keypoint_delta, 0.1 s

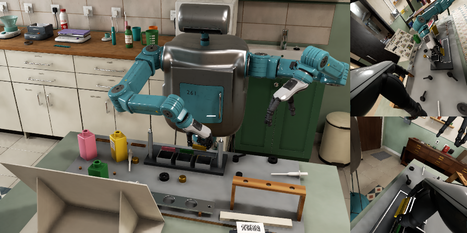R 93 753 1197, 0 95 30, 97 8 -25, 34, tips 15 13 124, 15 78 125, 6 45 63. L 358 580 1102, 0 100 0, 86 0 51, 96, tips 15 12 123, 21 -106 124, 4 -106 125. Base. Camera 834, 0 46 89, 100 0 0

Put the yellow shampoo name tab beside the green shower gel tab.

R515507479517501500487498507t501516498i502484498m500500500 L500500500499500501499500501
